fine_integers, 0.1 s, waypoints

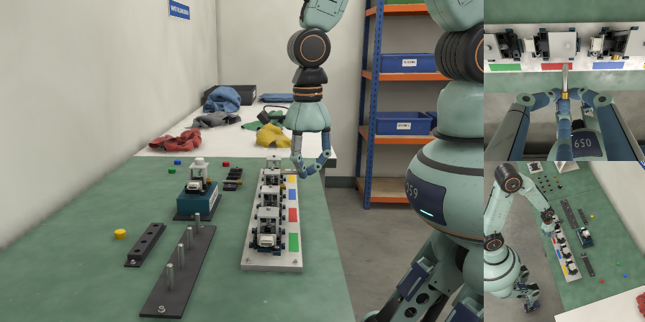R 319 -20 104, -1 -1 -100, -71 -70 1, 6, tips 0 -14 146, 13 8 146, -4 3 142. Base. Camera 576 793 364, -14 -95 -27, -99 15 -2
31886,-1970,10442,28862,-12137,-168,637,0,-1350,14619,1261,842,14614,-401,280,14230,0,0,0

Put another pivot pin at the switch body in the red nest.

31427,-197,4107,28969,-12181,-98,0,0,-367,14128,141,-427,13816,-4,117,14018,10,3,1
